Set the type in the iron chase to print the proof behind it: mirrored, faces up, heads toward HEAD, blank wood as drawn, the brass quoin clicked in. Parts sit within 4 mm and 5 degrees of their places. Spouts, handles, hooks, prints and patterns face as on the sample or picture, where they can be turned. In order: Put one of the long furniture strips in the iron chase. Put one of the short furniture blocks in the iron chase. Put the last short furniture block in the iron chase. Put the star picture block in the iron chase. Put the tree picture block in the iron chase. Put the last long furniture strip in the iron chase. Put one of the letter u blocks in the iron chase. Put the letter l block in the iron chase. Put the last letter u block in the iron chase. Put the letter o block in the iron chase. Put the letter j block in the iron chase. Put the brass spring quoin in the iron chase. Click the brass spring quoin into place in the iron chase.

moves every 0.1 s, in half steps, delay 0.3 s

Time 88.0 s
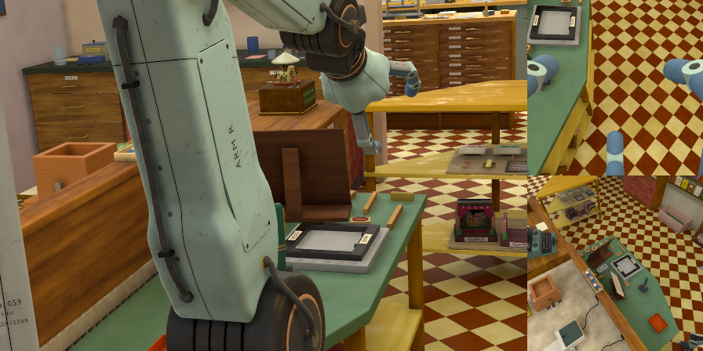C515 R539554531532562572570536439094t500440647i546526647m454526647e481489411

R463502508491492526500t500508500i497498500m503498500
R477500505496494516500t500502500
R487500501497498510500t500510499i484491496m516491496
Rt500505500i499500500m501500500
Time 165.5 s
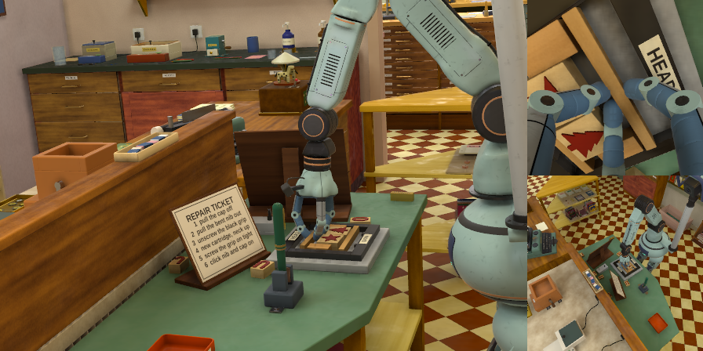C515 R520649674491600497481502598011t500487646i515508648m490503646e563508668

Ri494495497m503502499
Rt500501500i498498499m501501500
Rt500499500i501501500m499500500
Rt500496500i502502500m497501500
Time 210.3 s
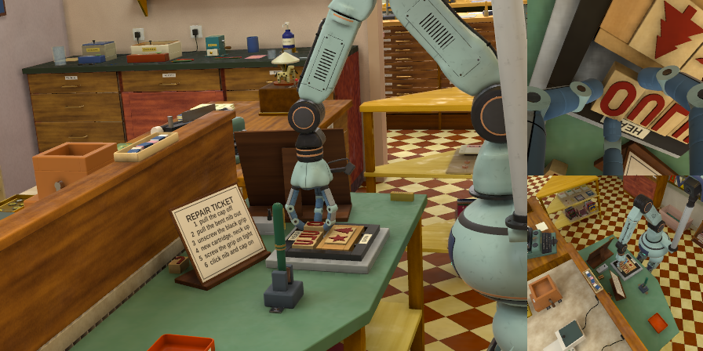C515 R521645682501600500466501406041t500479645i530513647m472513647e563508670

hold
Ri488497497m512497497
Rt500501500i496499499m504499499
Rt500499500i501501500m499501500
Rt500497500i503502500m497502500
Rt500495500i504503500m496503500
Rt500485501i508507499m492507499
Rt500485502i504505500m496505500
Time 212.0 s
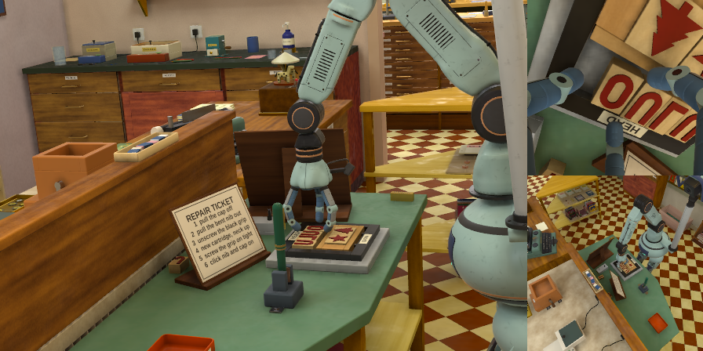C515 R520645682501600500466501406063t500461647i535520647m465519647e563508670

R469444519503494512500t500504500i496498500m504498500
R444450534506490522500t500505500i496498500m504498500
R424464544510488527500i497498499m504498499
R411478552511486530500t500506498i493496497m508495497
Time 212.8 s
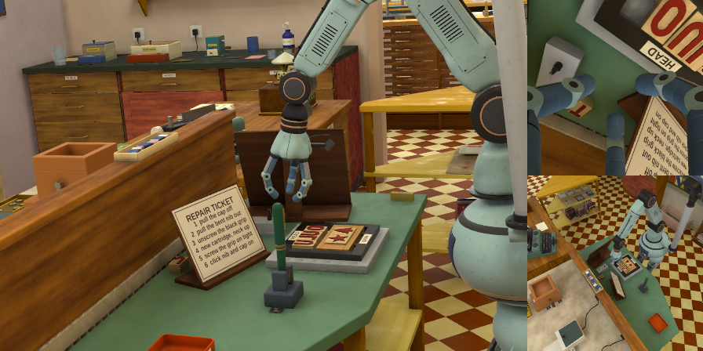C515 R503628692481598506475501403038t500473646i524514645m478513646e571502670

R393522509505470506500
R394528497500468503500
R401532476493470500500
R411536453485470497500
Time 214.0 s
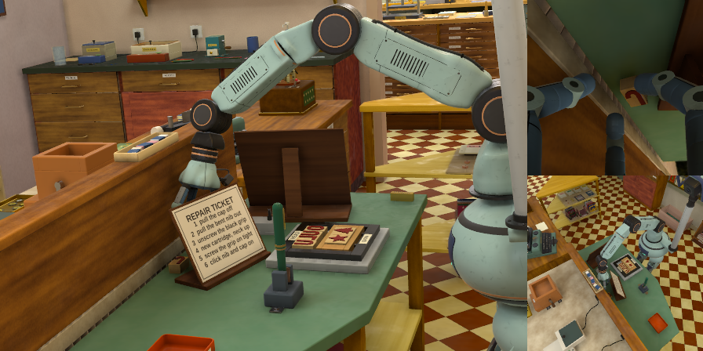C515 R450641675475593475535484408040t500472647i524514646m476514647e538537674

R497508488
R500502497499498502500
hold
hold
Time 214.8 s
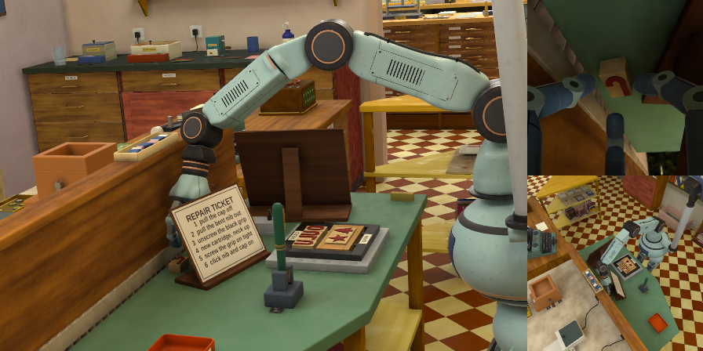C515 R447645665477591466547480414040t500472647i524514646m476514647e534544672

R499514494
R500510497
hold
hold
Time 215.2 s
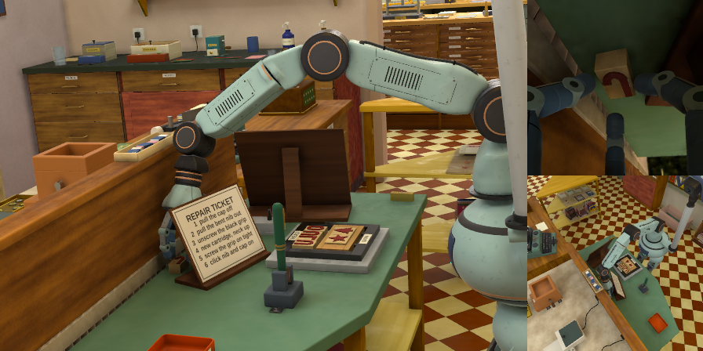C515 R443650660478591466547480414040t500472647i524514646m476514647e532549669

hold
Rt500506500i496498500m504497500
hold
Rt500506500i496498500m505497500
Rt500501500i500501500m505498500
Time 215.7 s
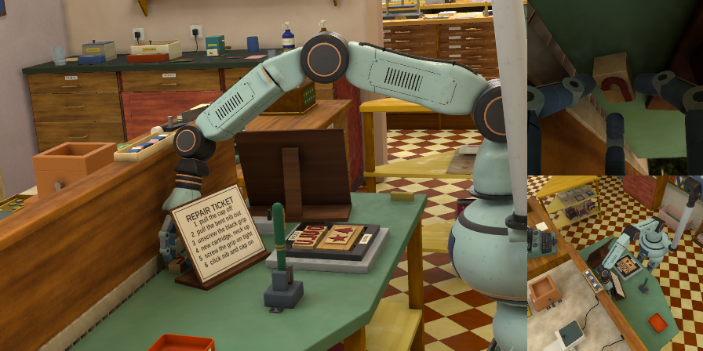C515 R443651659478591466547480414040t500472647i524514646m476514647e531550669

Rt500503499i497498499m502499499
Rt500506497i493495497m505497497
Rt500509496i489492495m508495495
Rt500509496i489492495m508495496
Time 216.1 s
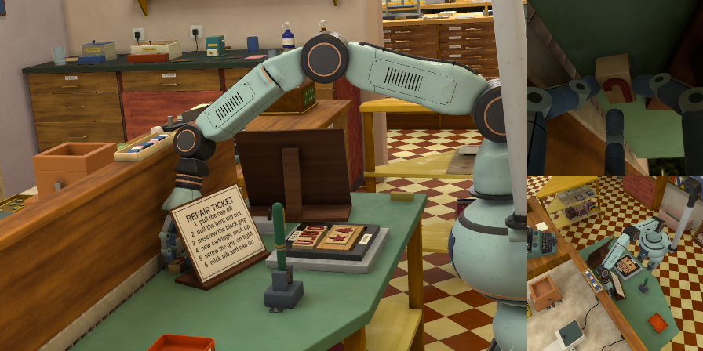C515 R443651660478591466547480414031t500477647i522513647m481511647e531550669

Ri491491496
Ri493490496
Rt500508497i494489496
hold
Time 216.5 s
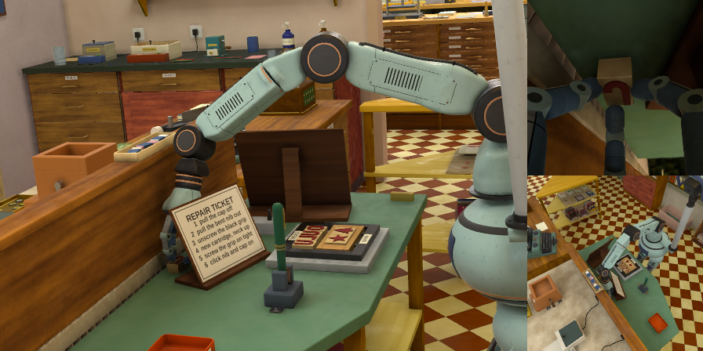C515 R443651659478591466547480414023t500479646i518514646m488507643e531550669

hold
R502490504
R505480511
R513476527i494488496
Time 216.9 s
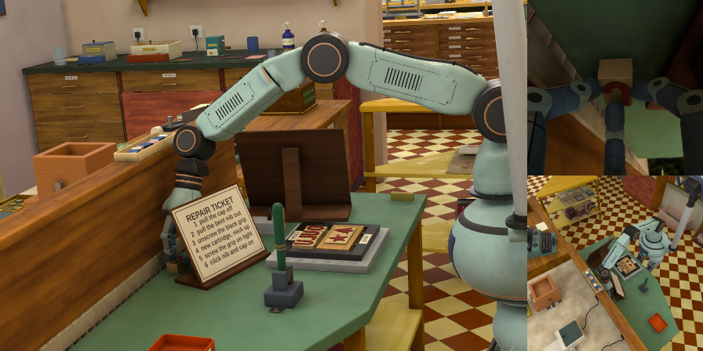C515 R443651660478591466547480414021t500479646i518514646m491505642e531550669

R524474542502502501500
R530466561506508499500
R533460573510516497500
R534464583517524500500
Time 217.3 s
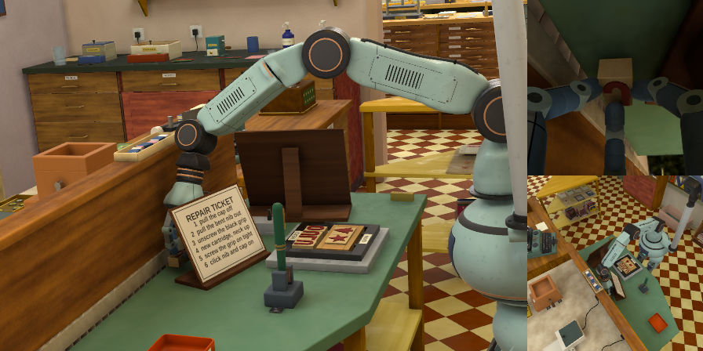C515 R444648662477591466547480414021t500479646i518514646m491505642e533547670

R535468592523530502500
R542468592526532504500i494488495
R553468585527532507500
R570470563520538507500
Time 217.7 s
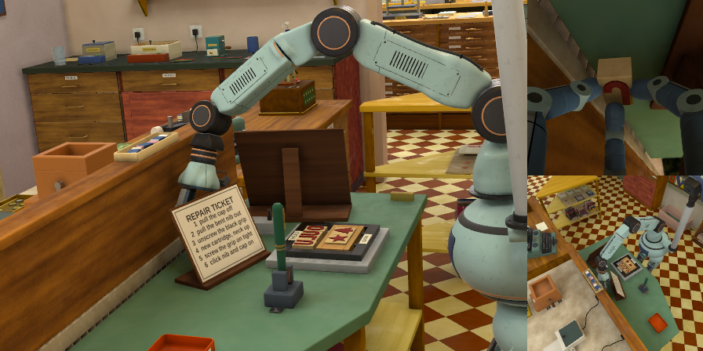C515 R451640678474593476537487408021t500478646i518513646m491505642e539535675

R590470540514546505500
R600478515503552502500
R604488499493554500500
R606496490488556499500
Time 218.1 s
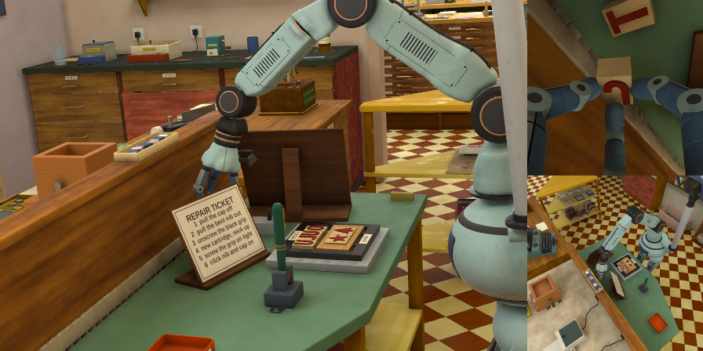C515 R463633697466594500512504401021t500478646i519513646m491505642e550521676

R608504484487554498500
R607514481486554495500i494488496
R604520479486552492500
R596524480489548492500
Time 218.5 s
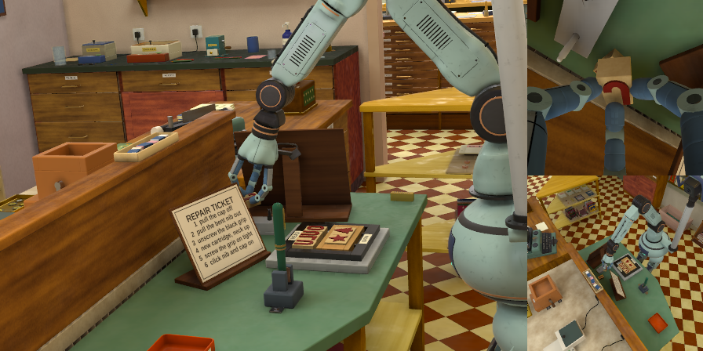C515 R489630697468594511467500406021t500478646i519513646m491505642e566506671

R586526483493544493500
R571524487495538494500
R557520489495530494500
R539514491496520495500
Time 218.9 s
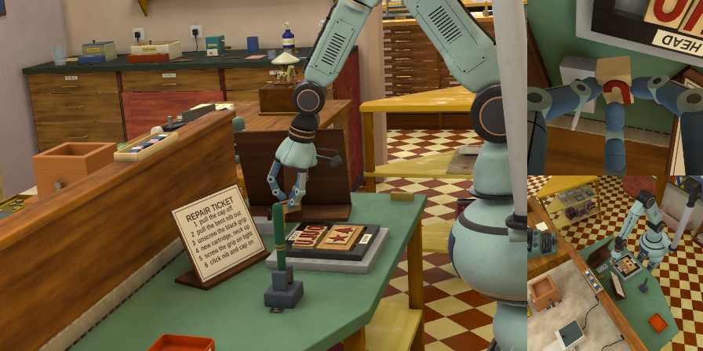C515 R511634693476596513435494424021t500478646i520512646m491505642e572502669

R523508495498514499500
R511504498
hold
R500500500500500497500
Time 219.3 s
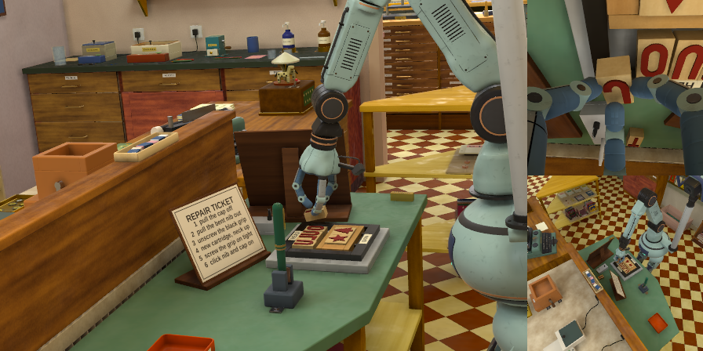C515 R522638691481597514422494438021t500478646i520512646m491505642e573501669

hold
hold
R498506499499504502500
R500512497499508504500
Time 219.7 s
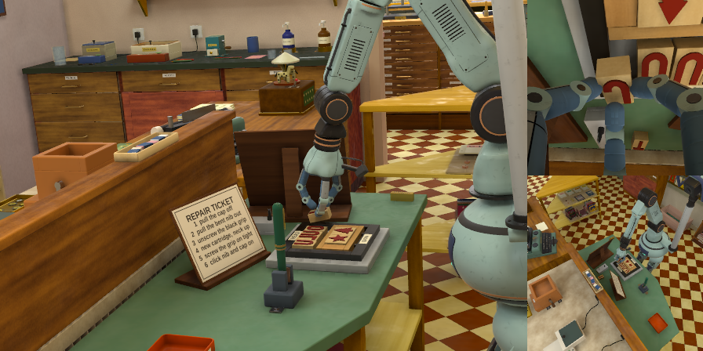C515 R523638691482597514420494441021t500478646i520512646m491505642e573501669

R501514498499510504500
R498514499498510503500
R497508498
R498502496
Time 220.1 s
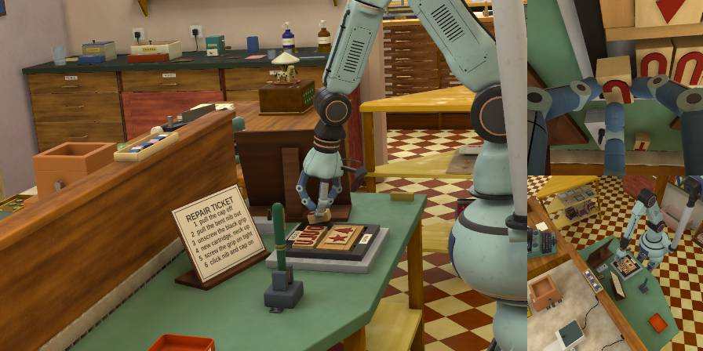C515 R523640690481597515418493444021t500478646i520512646m491505642e572502669

R497500493
R497500493
R500500497
R502500501
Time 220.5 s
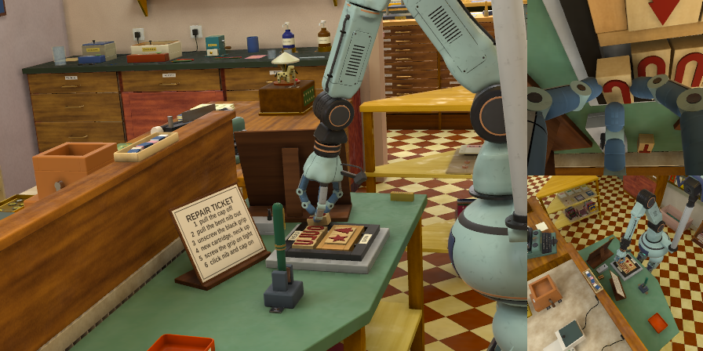C515 R522642690481597514416491447021t500478646i520512646m491505642e571502669

hold
hold
hold
R500506500500500503500
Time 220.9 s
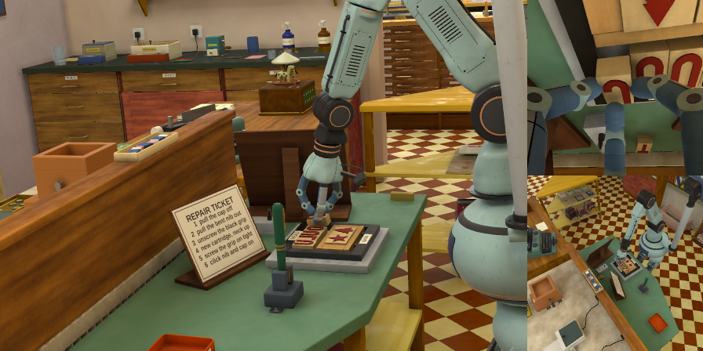C515 R522642689481597514416491447021t500478646i520512646m491505642e571502669

R500512500
R500512500499500502500
R500508500499500502500
R500504500
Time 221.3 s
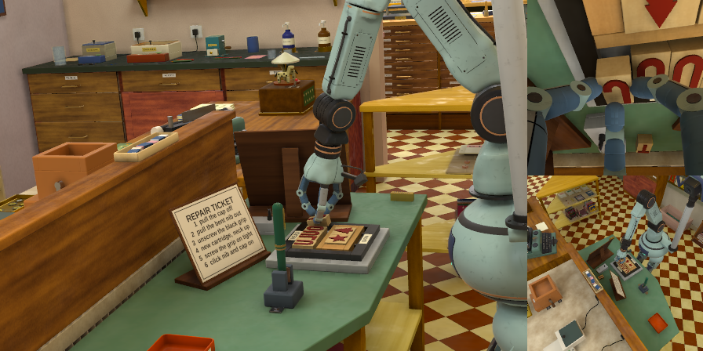C515 R522643689480597514416490447021t500478646i520512646m491505642e570503669

hold
hold
R499500502t499506498i495493497
Rt500502499i499497499
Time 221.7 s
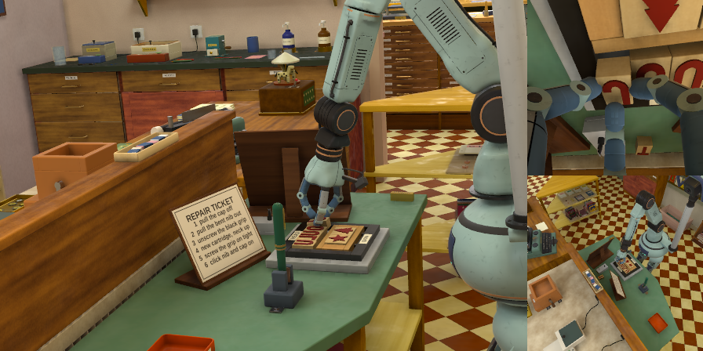C515 R522644689479597514416489447021t500478646i519512646m491505642e569504670

Rt500499500i501500500m499501500
Rt500497500i503501500m497502500
R499498502t500497499i504502500m496502500
Rt500498500
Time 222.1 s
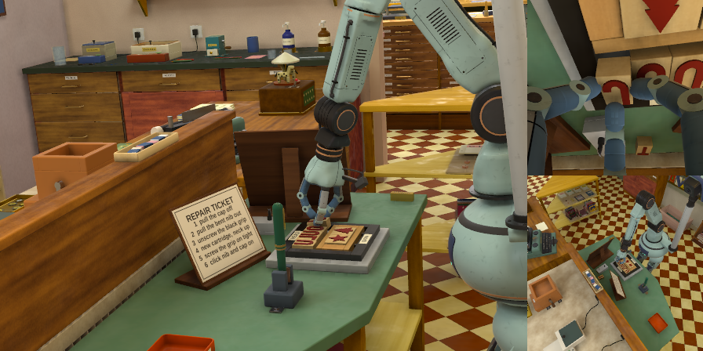C515 R523644689479597514416489447022t500476647i519513645m491505642e569504670

Rt500499500
Ri500500501m496503502
R500498500t500499500i501500501m495503502
R500488500
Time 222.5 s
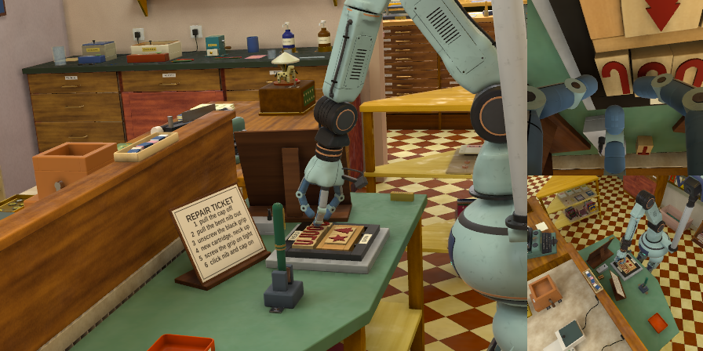C515 R522644689479597514416489447029t500474646i522514645m487507642e569503670

R502474501m497502501
R508456506500498500500m496503502
R519446511500494497500m495503502
R547458527499486492500i501500500m495503502
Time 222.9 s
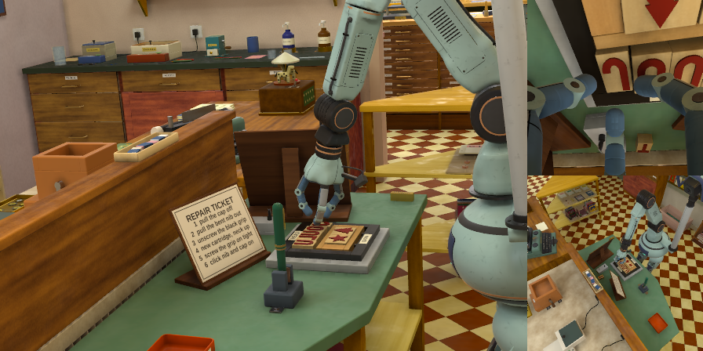C515 R522642689479597514416489447034t500473647i523514646m483510643e570503669

R575476546498478489500
R590494563499474487500
R600508570501470486500m498501501
R597516574502470487500
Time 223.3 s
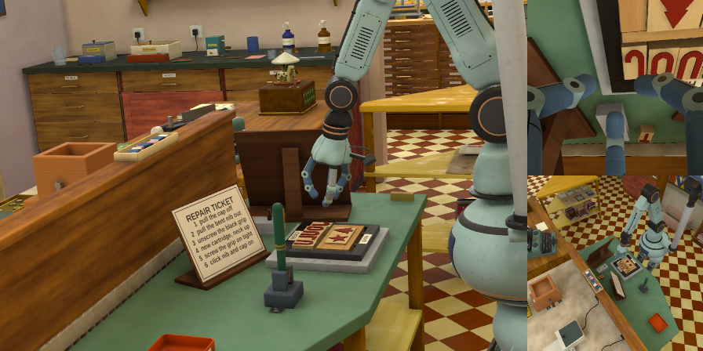C515 R532632695482598512421493439038t500472647i524514646m477513646e584496669

R592520581504470488500
R590520587504470488500
R584520595504472488500
R576520599503476490500
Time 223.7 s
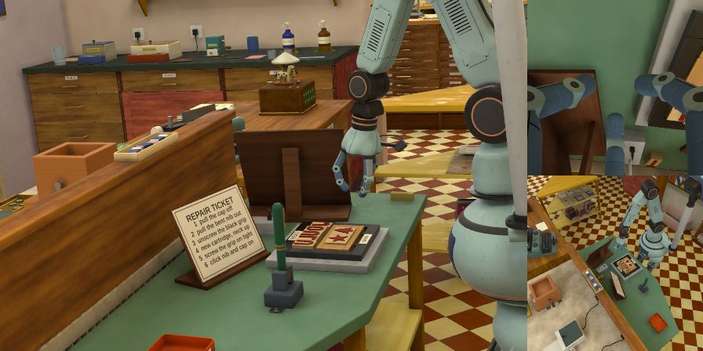C515 R554634711488599509436500423040t500472647i524514646m476514647e589496676

R570520605499478487500
R561520600497480488500
R553522595495482486500
R543526578494486488500
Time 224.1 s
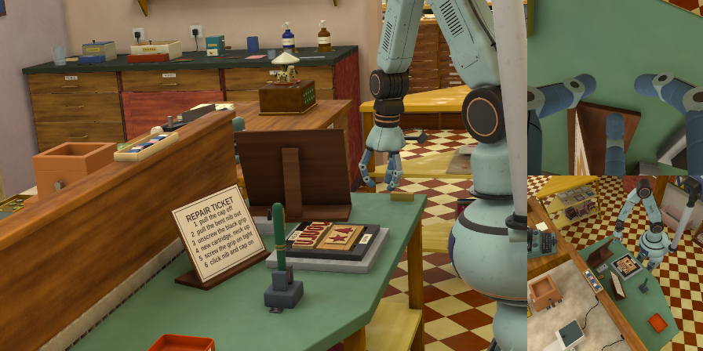C515 R569638730493599508450504414040t500472647i524514646m476514647e590498685

R531526559494490491500
R521522540497492493500
R514518522499496494500
R506510509
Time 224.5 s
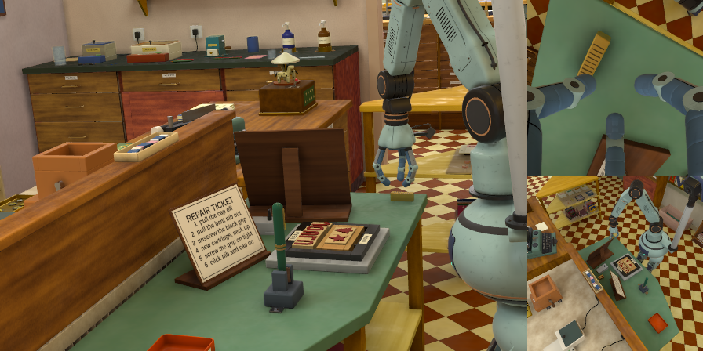C515 R580643748500600502461502408040t500472647i524514646m476514647e591505701

hold
hold
hold
R499512502
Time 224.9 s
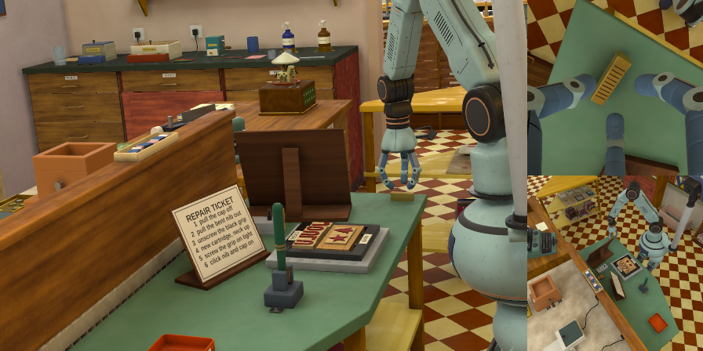C515 R582646752503600501463502407040t500472647i524514646m476514647e591509707

R498522503502502501500
R498526503
R499524502500502500500
R500518500
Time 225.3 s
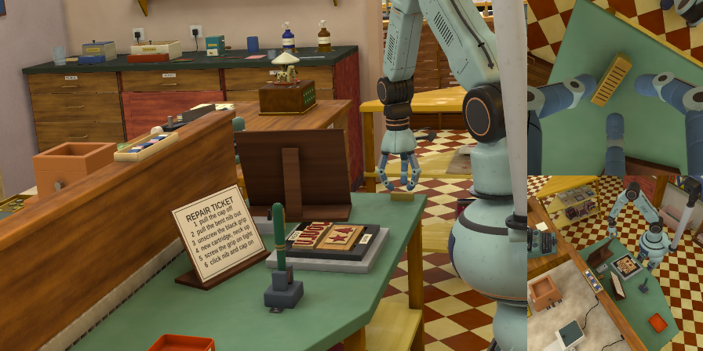C515 R582647752503600502463503407040t500472647i524514646m476514647e591510707

R501514498
hold
R500502500
hold
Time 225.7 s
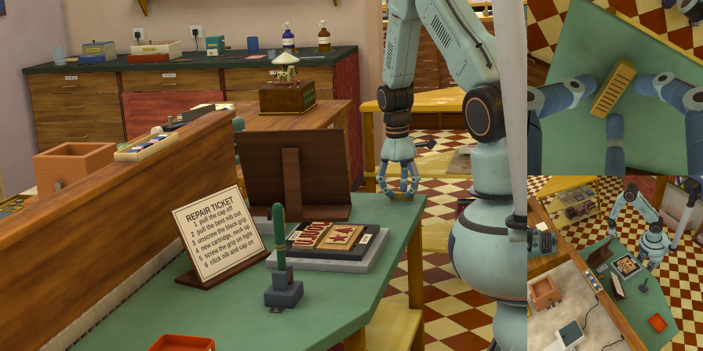C515 R582652753503600502462503408040t500472647i524514646m476514647e589513711

hold
Rt500512500i490494500m511494500
hold
Rt500511500i490494500m510494500
Rt500502499i497498499m504497498
Rt500505496i495495496m506495495
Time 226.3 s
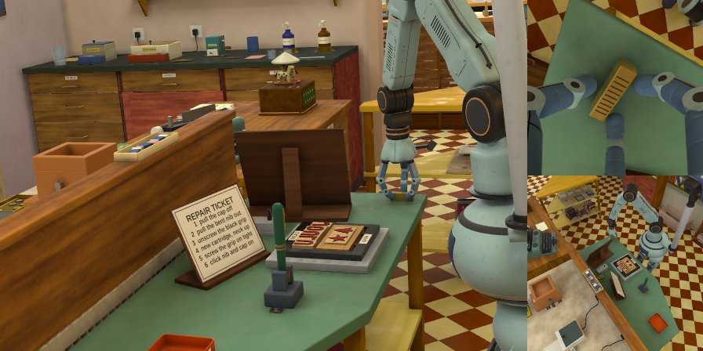C515 R582653753503600502462503408030t500478647i520512647m480512647e589513711

Rt500507496i494494495m507494495
Rt500510496i494494496
Ri496495498
Rt500509497m504494498
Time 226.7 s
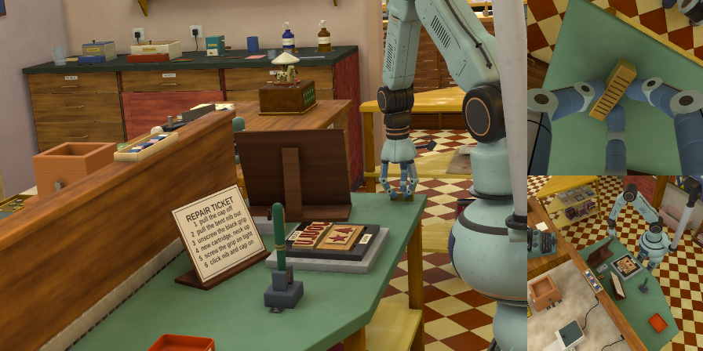C515 R582653753503600502462503408019t500481646i514510646m486509646e589513711

Rt500508497i494495497m506494497
hold
R500492500
R500480500
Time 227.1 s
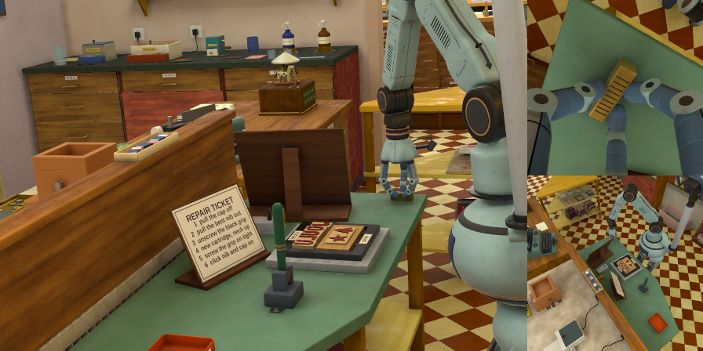C515 R582653753503600502462503408018t500482647i513509645m487509645e589513711

R497466493500502500500
R493450483500504500500i497495498
R486436465502512501500
R476430444505524504500
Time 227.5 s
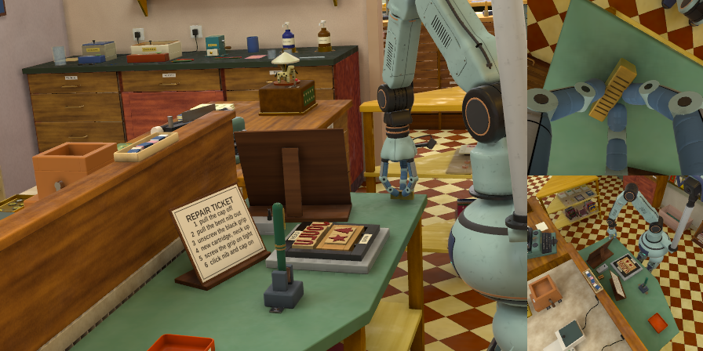C515 R582650753503600502462503408016t500482647i511509645m489509645e590511708

R467434422506536505500
R461446403506546509500
R454464393503554512500
R451482386501558513500i498494498m504494497
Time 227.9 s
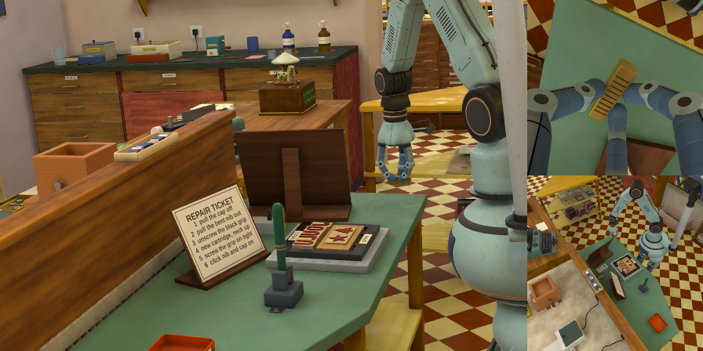C515 R578638745502600504453504412016t500482647i511509645m489509645e592503697

R451494386495560511500
R451500386490562507500i496495497m505495497
R451500386488564499500
R450500388487564493500
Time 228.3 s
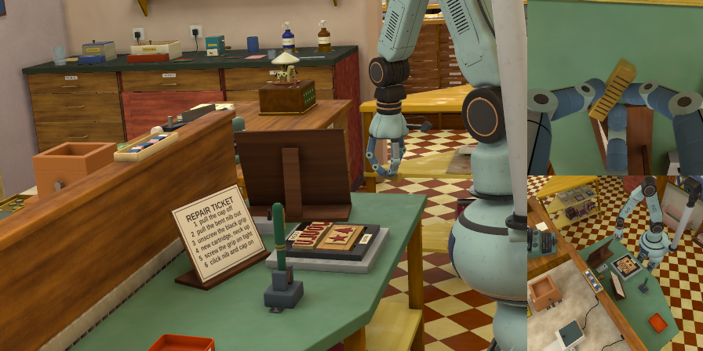C515 R569629723497600508423502437016t500481647i511509645m489509645e595494677

R449502389488562486500
R447506388487558481500
R448514391488554479500
R454522400492546480500
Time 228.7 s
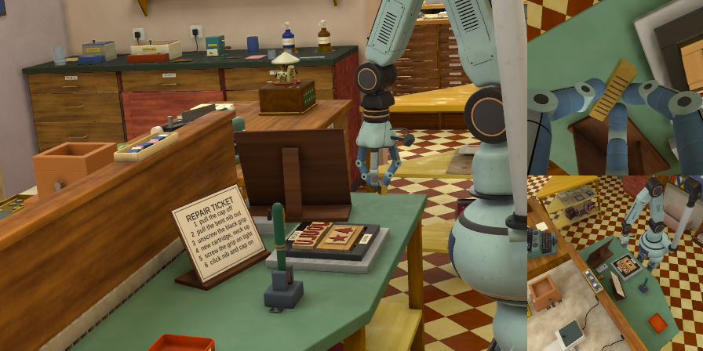C515 R558629698499600503402499480015t500481647i511509644m490509645e594492668

R462532416496536482500
R471538437497526488500i497495498m503494497
R482538463497516493500
R492532484497510498500
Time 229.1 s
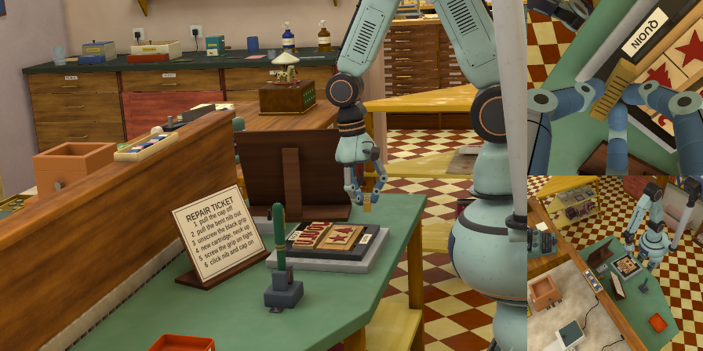C515 R548632674514599495403514519015t500481647i511509644m490509645e583496665

R497520498498506499500
R500508500
R500502500
hold
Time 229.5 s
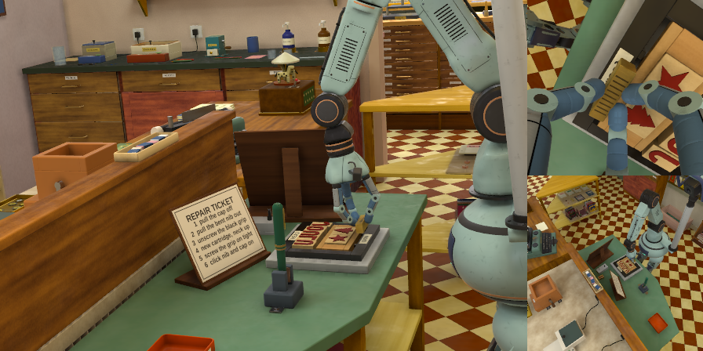C515 R544640665519598491408521533015t500481647i511509644m490509644e572501664

hold
R500508500497500500500
R499514502496500499500
R499516502495500496500t500509496m502494498
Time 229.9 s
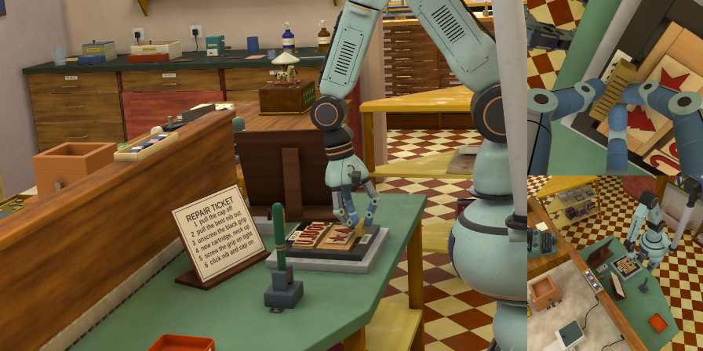C515 R544641665519598491408521534015t500481647i511509644m490509644e570502664

R498516499
R497510500498500499500
R496502502m504495498
R493500503
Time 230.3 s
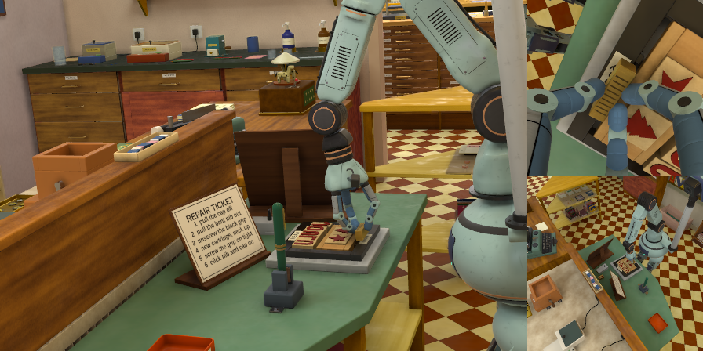C515 R544644665521597488409524533015t500481647i511509644m490509644e568504666

R490500503
R488500503
R488500503
R492502504501500506500
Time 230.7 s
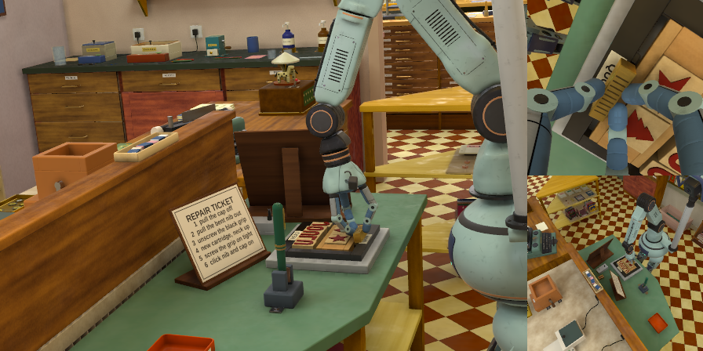C515 R542645666521597487409524533015t500481647i511509644m490509645e566505666

R496502502503500512500
R500500500507500517500
R504502498507500517500
R505504496503500512500
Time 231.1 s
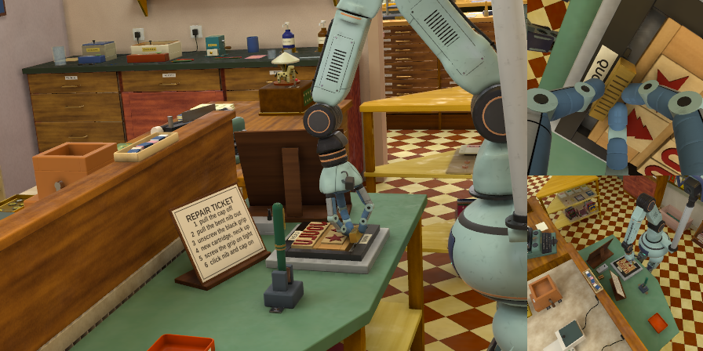C515 R540645666517598489408519533015t500481647i511509644m490509645e566505666

R504506498
hold
hold
hold
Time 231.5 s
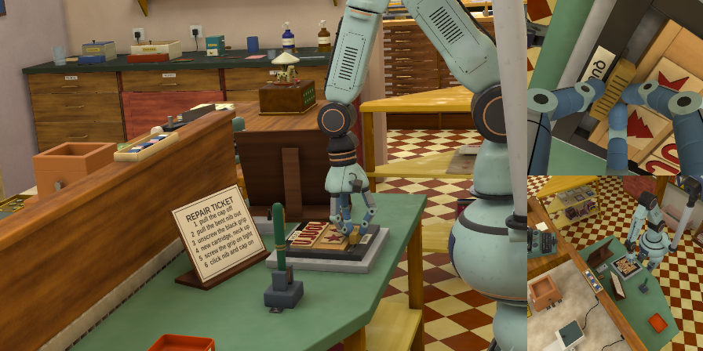C515 R541646666508599492406510534015t500481647i511509644m490509645e569503665

Rt500504498i498498499m501497499
R503500500t500499500i499500500m500499500
Rt500498500i502501500m498501500
Rt500496500i504502500m496502500
hold
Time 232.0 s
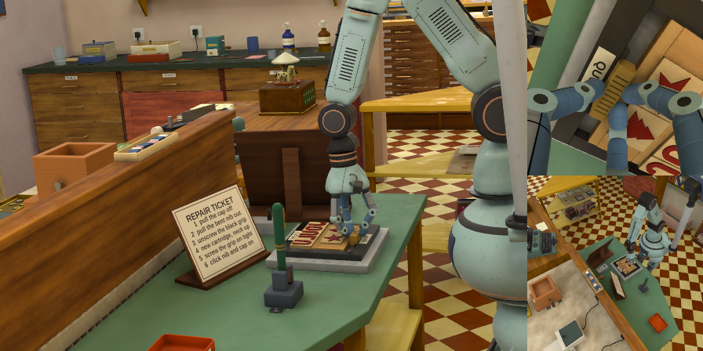C515 R541646666508599492406510534015t500481647i511509644m490509645e569503665

R500500500t500498500i502501500
hold
hold
R500500500m499501501
